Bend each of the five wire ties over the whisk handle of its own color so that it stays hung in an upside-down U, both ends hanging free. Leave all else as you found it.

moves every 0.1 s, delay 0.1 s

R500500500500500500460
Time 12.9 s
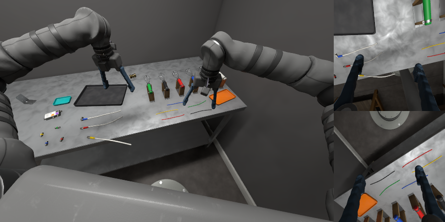C550 R540607346500600500401500515124e613549307 L441596364500600500599500485124e377546312

R493508503501510499460
R482520506502525498460
R468534511503539498500
R458544514504546497500
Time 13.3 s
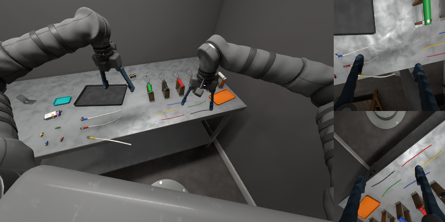C550 R535612348502600501407501536105e609552310 L441596364500600500599500485124e377546312

R453550516504549497460e451543523
R452551515504550497460e448544520
R456547514505550497460e449542515
R462541512505550497460e454529512
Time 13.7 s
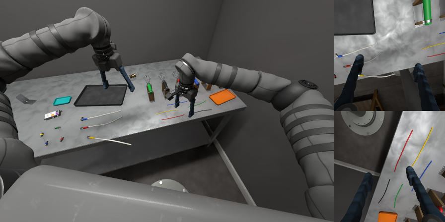C550 R521628353507600502440503580084e592565317 L441596364500600500599500485124e377546312

R472529509505540498500e465518508
R484517505503525499460
R493507503502512500475
R498502501
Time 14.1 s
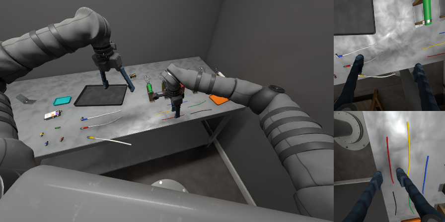C550 R514635355510599502472501596025e583570319 L441596364500600500599500485124e377546312

hold
hold
hold
hold
R500513501500500500483
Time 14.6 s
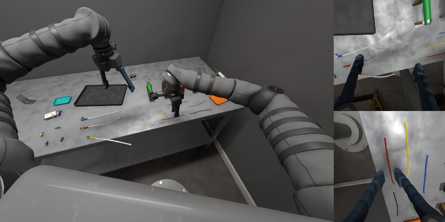C550 R513635355510599503473500596024e583570319 L441596364500600500599500485124e377546312

R500524501
R500530501e497509499
R500526500
R500519500
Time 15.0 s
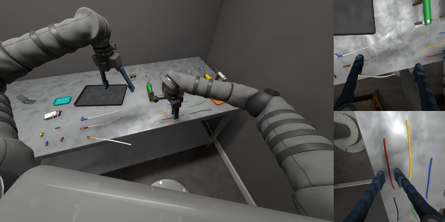C550 R513643356510599503473500596006e582573318 L441596364500600500599500485124e377546312

R500513500
R500508500
R500506500500500500495
hold
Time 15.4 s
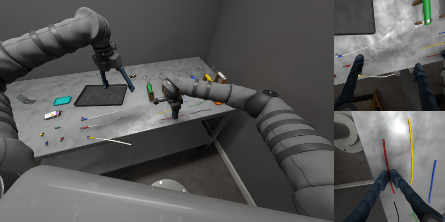C550 R513645356510599503473500596000e582574318 L441596364500600500599500485124e377546313

hold
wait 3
R500491502
R501477506
R503464516502500500500
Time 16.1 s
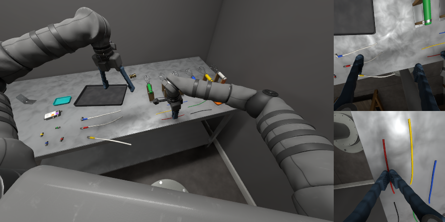C550 R513643356510599503473500596000e582572319 L441596364500600500599500485124e377546312

R506459527505500501500
R509461537506500501500
R510463543507500502500
R511465545507500502500
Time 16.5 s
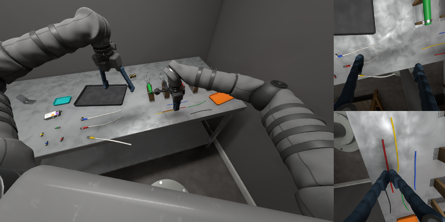C550 R516631366509599508473494596000e583564320 L441596364500600500599500485124e377546312

R511466546507500502500e498484502
R511468547508500502500
R511470549508500502500
R511474551508500502500
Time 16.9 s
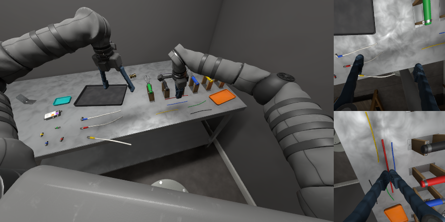C550 R519620382506599516473486595000e581558320 L441596364500600500599500485124e377546312

R512479552508500502500
R513485554508500502500
R513490555508500501500
R513495556508500501500
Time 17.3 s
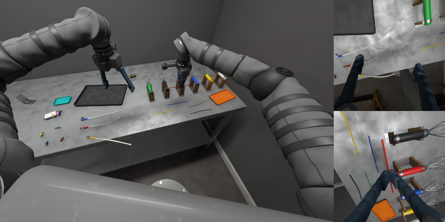C550 R523614399504597523474478594000e576555321 L441596364500600500599500485124e377546312

R512500555507500501500
R511507545
R508512534
R505511520
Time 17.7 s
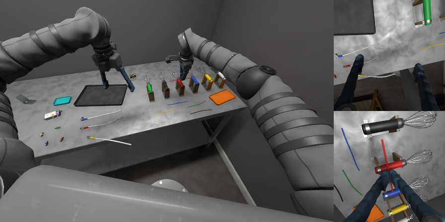C550 R526615414503596528474474593000e564556322 L441596364500600500599500485124e377546312

hold
hold
R500502501
hold
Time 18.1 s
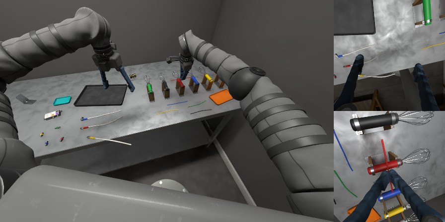C550 R527617417503596529474473593000e561557323 L441596364500600500599500485124e377546312

hold
hold
R500506500
R500511500
R500513500
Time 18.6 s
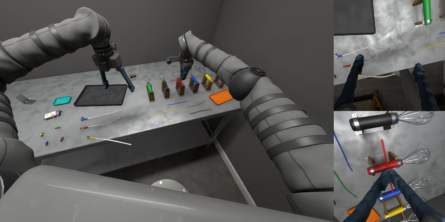C550 R527618417503596529474472593000e562558323 L441596364500600500599500485124e377546312

R500511500
hold
R500504500500500500510
R500501500500500500507
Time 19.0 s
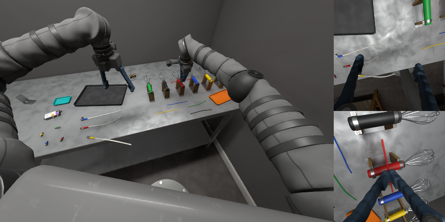C550 R527621417503596529474472593000e562559322 L441596364500600500599500485124e377546312

hold
R500500500
hold
hold
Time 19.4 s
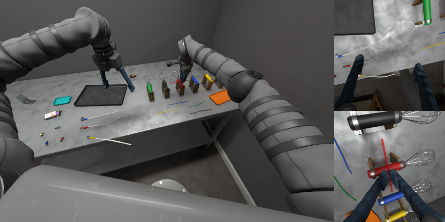C550 R527622417503596529474472593004e561559322 L441596364500600500599500485124e377546312

hold
hold
hold
hold
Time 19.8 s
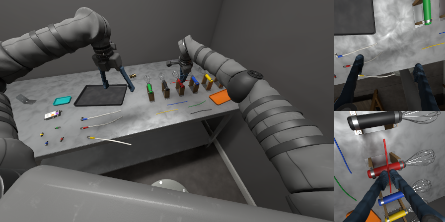C550 R527622417503596529474472593004e561559322 L441596364500600500599500485124e377546312

R500500500500500500531
R500498500
R500496500500503501500
R499490500500517506500
R498486500499533512500
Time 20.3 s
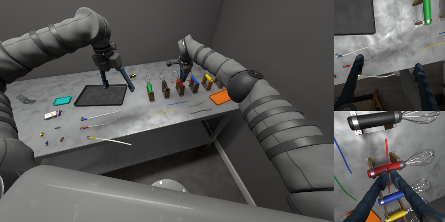C550 R527621417503596529476472593013e561559322 L441596364500600500599500485124e377546312

R497487499498550518500
R496492499498561521500e493501500
R495496499498567523500e496505500
R495498499498569524500e501508500
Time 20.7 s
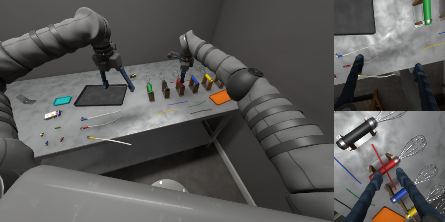C550 R526617417499596527533475591035e559558322 L441596364500600500599500485124e377546312

R496498499497570524500e508505500
R497498499498567523500
R497498500498548517500
R498499500499527510500
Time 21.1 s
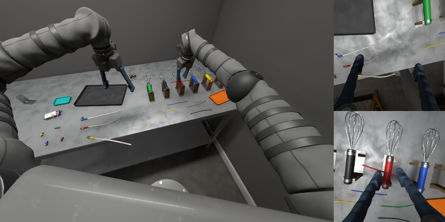C550 R525616416494596526591494542035e562560322 L441596364500600500599500485124e377546312

hold
hold
hold
hold
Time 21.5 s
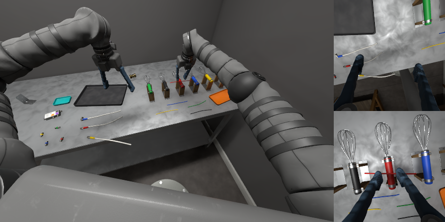C550 R524616416492596527596500527035e563560322 L441596364500600500599500485124e377546312

R500510500
R500520500
R500526500
R500525500
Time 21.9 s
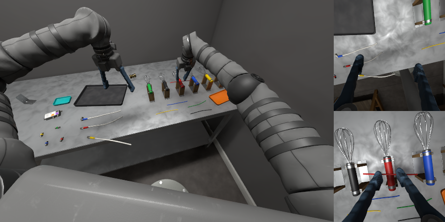C550 R524621416492596527596500527035e562563322 L441596364500600500599500485124e377546312

R500523500
R500526500500500500490
R500527500
R500526499
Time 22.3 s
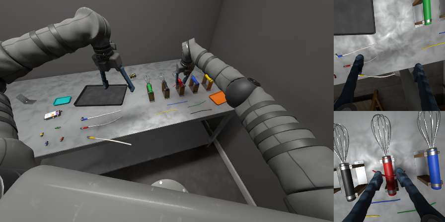C550 R524627416492596527596500527035e562566322 L441596364500600500599500485124e377546312

R500523499
R500517499
hold
hold
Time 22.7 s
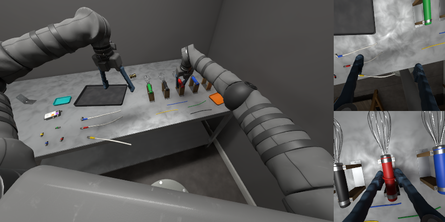C550 R524632416492596527596500527025e562569322 L441596364500600500599500485124e377546312

hold
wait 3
R501500500500500500523
R501499500
R500498500
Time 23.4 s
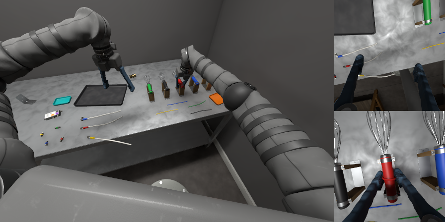C550 R524633416492596527596500527025e562569321 L441596364500600500599500485124e377546312

R500494500
R500480501
R500465499499499500500
R499454493498491498500
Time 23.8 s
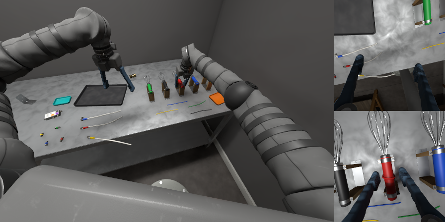C550 R524628416492596527596500527048e562566322 L441596364500600500599500485124e377546312

R498452483497480495500
R495463464495465491500
R494480445493452488476
R493502434491444486500
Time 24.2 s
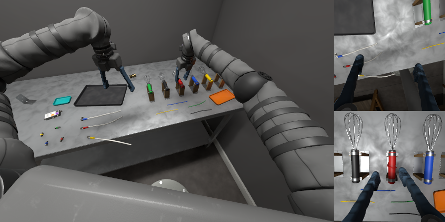C550 R523615407493598521582494556048e571559322 L441596364500600500599500485124e377546312

R494521434490440486500e530502496
R495539447490439485500e511508498
R497549463489439485500e494511500
R499551477490439485500
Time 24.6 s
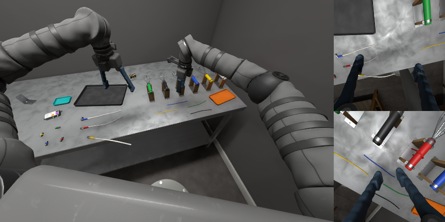C550 R521624389500600509528491596024e577560321 L441596364500600500599500485124e377546312

R500545486490443486500
R501530493493458490500
hold
hold
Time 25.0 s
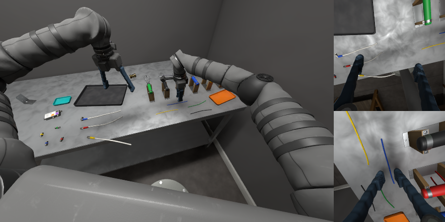C550 R522635386510599503476500597024e571561322 L441596364500600500599500485124e377546312

hold
hold
hold
R499512500500500500484
R499523501
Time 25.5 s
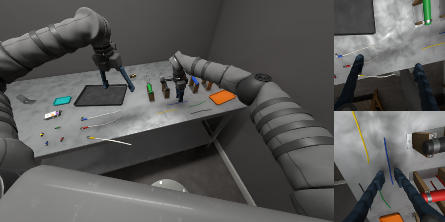C550 R522636386510599503474500597024e570562322 L441596364500600500599500485124e377546312

R499529501
R500526501
R500519500
R500513500
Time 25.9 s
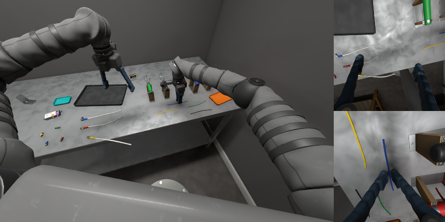C550 R521644386510599502474500597006e568567321 L441596364500600500599500485124e377546312

hold
R500506500500500500495
hold
R500505500
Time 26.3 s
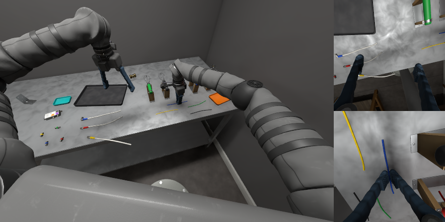C550 R521645386510599503474500597000e568567322 L441596364500600500599500485124e377546313

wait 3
R500491500
R501477501501500500500
R502460503503500501500
R504450505505500501500
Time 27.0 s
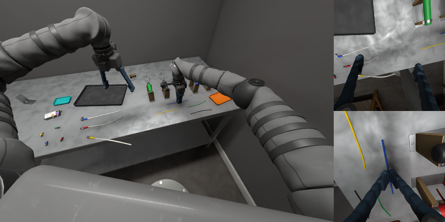C551 R521636381510599504474499597000e570560317 L441593359500600500599500484124e376542308

R507447509507500502500e522474499
R509448511508500502500
R514451517509500502500
R519457523509500502500
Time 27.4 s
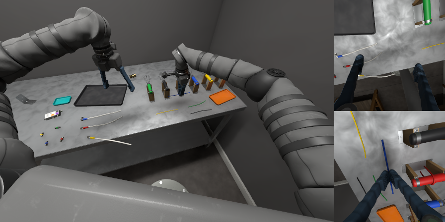C550 R524623390508599512474490596000e577555321 L441596364500600500599500485124e377546312

R525467531509499503500
R531478536509499503500
R534488540509500503500
R536494541509500502500
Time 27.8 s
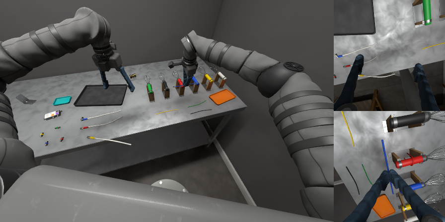C550 R533614401504597522474480594000e582552320 L441596364500600500599500485124e377546312

R536498542509500502500
R536500542509500502500
R536501542509500502500
R534502540508500502500
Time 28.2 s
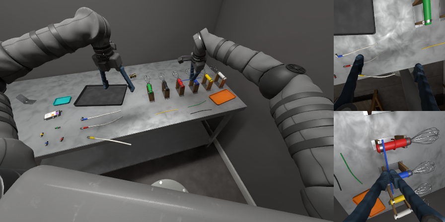C550 R545614414502595531475470592000e583554320 L441596364500600500599500485124e377546312

R529507533
R521511525
R512510515
R506506507502500499500
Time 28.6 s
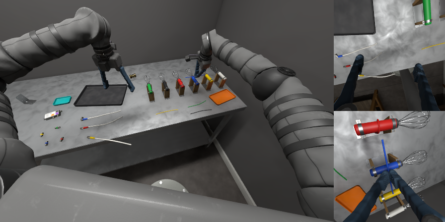C550 R553616423500594535475466591000e578556321 L441596364500600500599500485124e377546312

hold
hold
R500501501
hold
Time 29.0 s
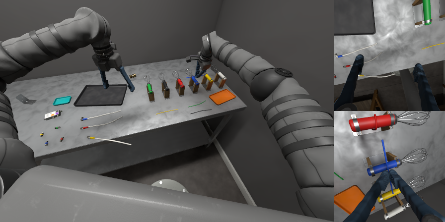C550 R553617424501593536475465590000e578556321 L441596364500600500599500485124e377546312

hold
hold
R500506500500499500500
R500512501
R501514501
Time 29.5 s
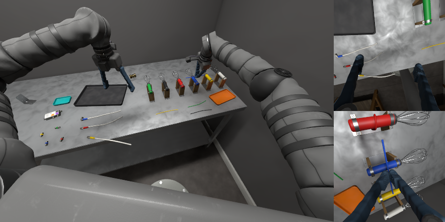C550 R553618424501593536474465590000e578557321 L441596364500600500599500485124e377546312

R500511501
hold
R500503500500500500510
R500501500500500500507
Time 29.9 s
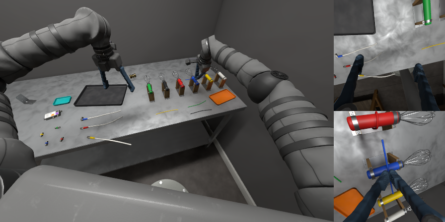C550 R553621424501593536474465590000e577559321 L441596364500600500599500485124e377546312

hold
hold
hold
hold
